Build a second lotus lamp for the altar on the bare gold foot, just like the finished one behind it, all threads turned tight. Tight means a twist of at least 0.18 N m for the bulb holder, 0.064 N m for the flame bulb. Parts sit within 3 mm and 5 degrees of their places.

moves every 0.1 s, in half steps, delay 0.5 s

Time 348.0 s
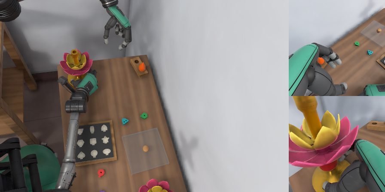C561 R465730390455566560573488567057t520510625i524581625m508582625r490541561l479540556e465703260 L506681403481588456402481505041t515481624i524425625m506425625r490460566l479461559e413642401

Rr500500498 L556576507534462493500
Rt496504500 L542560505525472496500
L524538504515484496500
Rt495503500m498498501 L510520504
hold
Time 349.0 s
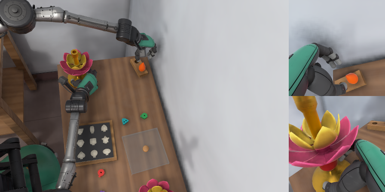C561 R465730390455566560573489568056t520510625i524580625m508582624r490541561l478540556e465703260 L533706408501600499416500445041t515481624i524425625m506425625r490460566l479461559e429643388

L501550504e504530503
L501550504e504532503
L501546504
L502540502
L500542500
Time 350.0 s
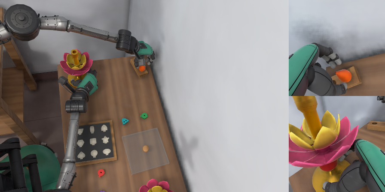C561 R465730390455566560573489567056t520510625i524580625m508582625r490541561l478540556e465703260 L533720409500600500417501445041t515481624i524425625m506425625r490460566l479461559e430651387

L502502502t500495500i500505500m500505500
hold
Li500505500m500505500
Lt500497500i500505500m500505500
Lt500497500i500505500m500505500
Lt500497500i500505500m500505500
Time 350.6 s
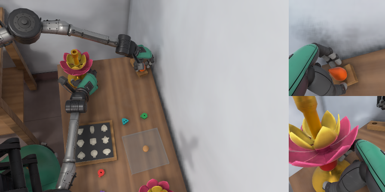C561 R465730390455566560573489567056t520510625i524580625m508582625r490541561l478540556e465703260 L533724409501600501417501445041t515481624i524425625m506425625r490460566l479461559e431653387

Lt500496500i500506500m500505500
Lt500501500i500506500m501500500
Lt500498500i500501500m500501500
Lt501493499i499502499m500503499r500500498l500499499
Lt501489497i499502498m499504498r500500497l501500497
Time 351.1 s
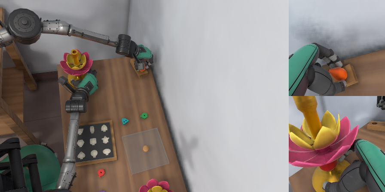C561 R465730390455566560573489567056t520510625i524580625m508582625r490541561l478540556e465703260 L533724409501600501417501445026t515475624i524434626m506434625r490460566l479461559e431653387

Lt501492498r500500497l501500497
Lt500492498i499504498r500500497l501500497
Li499505499r500500497
Lr500500497l500500498
Lr500500497l500500498
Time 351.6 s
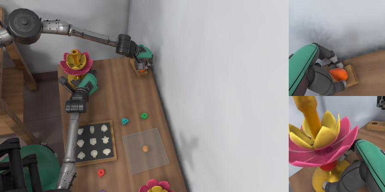C561 R465730390455566560573489567056t520510625i524580625m508582625r490541561l478540556e465703260 L533724409501600501417501445024t515475625i524436626m506436625r490460565l479461559e431653387

Ll500499498
R500518500 L500492502r500499497l500499498
R500514500 L500476502
R500512500 L496462501500496500500
L488458500500488500500r499499499l500499499
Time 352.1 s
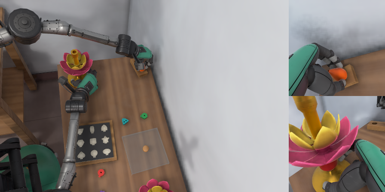C561 R465730390455566560573489567056t520510625i524580625m508582625r490541561l478540556e465703260 L533724409501600501417501445023t515474624i524436625m506435625r490460561l479461555e431653387

L466454495500472502500
L441450488500450502500
L421444485500434500500t500491498r500499499l500499499
L413440484500426500500t500490498m500504499
L411440484500424502500t501489498i499506499m500505499r500498499
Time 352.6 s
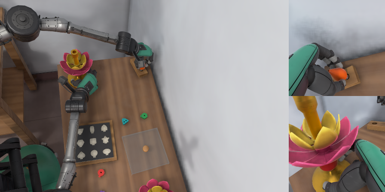C561 R465730390455566560573489567056t519510625i524580625m508582625r490541561l478540556e465703260 L532718409501600500418501443023t515474624i524436625m506435625r490459557l479460552e429649388

L413442484499424504500i499506498
L413442484499426504500t501489497i499507498m500506498
L411440484499424504500
L411440484500424502500e485466495
L412440482499424504500e485466493
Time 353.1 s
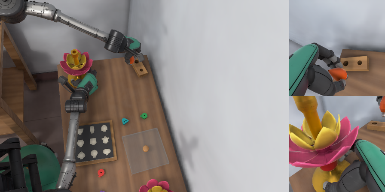C561 R465730390455566560573489567056t519510625i524580625m507582625r490541561l478540556e465703260 L515704405502600500457501410023t514474624i524436625m506435625r490458556l478458551e420633393

L414440482499424504500e483466493
L414440482499424504500e478472498
L413440484497424504500e471472501
L413442484498426502500e465454492
L429458486500438502500e468450485
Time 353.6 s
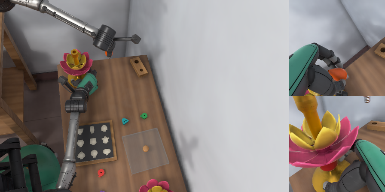C561 R465730390455566560573489567056t519510625i524580625m507582625r490541561l478540556e465703260 L492688400502600501524500403022t515474624i524437625m506436625r490457556l478458551e414624393

L451482490499458504500e480470489
L474502496497476504500e492492497
hold
hold
hold
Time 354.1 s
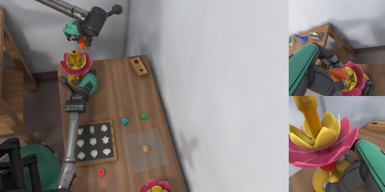C561 R465730390455566560573489567056t519510625i524580625m507582625r490541561l478540556e465703260 L469673395502600501579499439022t515474624i524437625m506436625r490457556l478458551e406614392

L500502500
hold
hold
L504512503498500502500
L503524505497500504500
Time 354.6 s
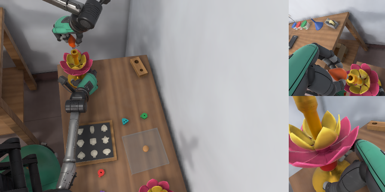C561 R465730390455566560573489567056t519510625i524580625m507582625r490541561l478540556e466703260 L464672393500600500588500452022t515474624i524437625m506436625r490457556l478458551e405613392

L501528504
L502524502
L500518502
L500512502
L502510502
L502512502
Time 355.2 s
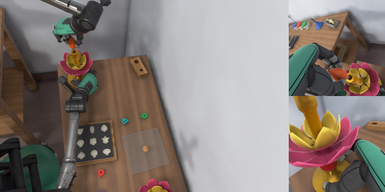C561 R465730390455566560573489567056t519510625i524580625m507582625r490541561l478540556e466703260 L464675394499600499588501452022t515474624i524437625m506436625r490457556l478458551e406614392

hold
hold
hold
L504504501498542502500
Rt496503499 L504504499498586502500e466486511
